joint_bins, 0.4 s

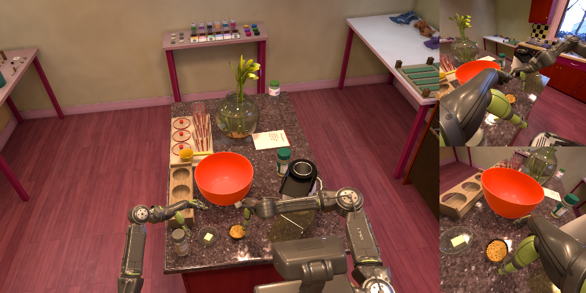R joints 102 10 -100 95 60 -66 107, 518 108 1052, 3 35 -94, 100 -9 0, 96, tips 15 -11 123, 23 106 124, 6 105 125, -10 40 66, -21 39 59. L joints 65 75 -37 92 137 -80 -2, 410 295 1210, -29 -65 -70, -80 57 -19, 96, tips 15 12 123, 21 -106 124, 4 -106 125, -13 -107 122, -28 -104 102. Torso joints 451. Base. Camera -377 233 2267, 75 -4 -66, -12 -99 -7

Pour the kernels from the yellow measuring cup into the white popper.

117 122 121 123 115 132 135 255 128 128 128 128 128 128 128 128 128 128 128 128 128 128 128 124 130 129 127 135 127 123 255 128 128 128 128 128 128 128 128 128 128 128 128 128 128 128 128 128 128 128
